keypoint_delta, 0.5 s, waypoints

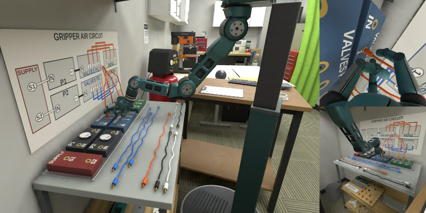R -287 416 975, -85 51 15, -48 -85 21, 27, tips 0 30 106, 16 9 152, -16 9 152. Base. Camera 1350, 0 36 93, 100 0 0

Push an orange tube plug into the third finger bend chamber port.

R568472512518516503511530475t500500501i500500500m500500500 B500500500
